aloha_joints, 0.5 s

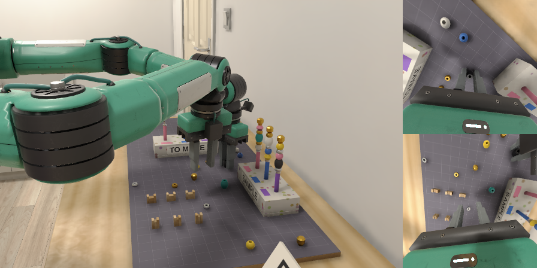R joints 93 33 -91 87 -84 88 124, 648 -146 104, -3 8 -100, 94 34 0, 32. L joints 91 3 -103 49 -81 81 -109, 748 6 27, 0 0 -100, 44 -90 0, 18. Torso joints 549. Base. Camera 497 -869 450, 19 92 -35, 98 -20 0
[1.588, 0.052, -1.791, 0.853, -1.415, 1.418, -1.903, 0.16, 1.621, 0.575, -1.580, 1.521, -1.461, 1.540, 2.165, 0.29, 0.549, 0.000, 0.000, 0.000]

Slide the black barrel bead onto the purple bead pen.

[1.638, 0.098, -1.774, 0.921, -1.401, 1.455, -1.884, 0.13, 1.621, 0.575, -1.580, 1.523, -1.461, 1.540, 2.166, 0.29, 0.550, 0.000, 0.000, 0.000]
